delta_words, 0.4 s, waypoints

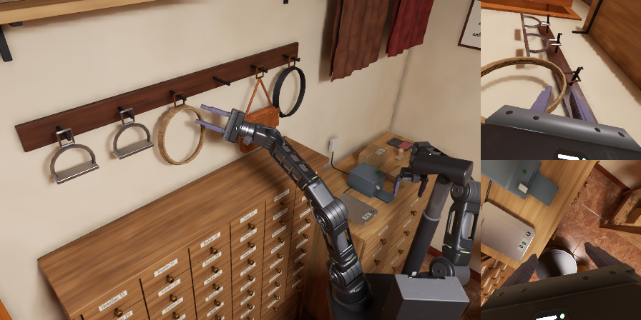R 819 1157 1421, 0 100 0, 100 0 -5, 110. L -138 588 1165, -93 -36 2, 35 -89 29, 44. Camera 2225, 0 56 83, 100 0 0

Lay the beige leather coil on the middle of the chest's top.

R right 0 L left 45 up 18 away 1 tipaway 0
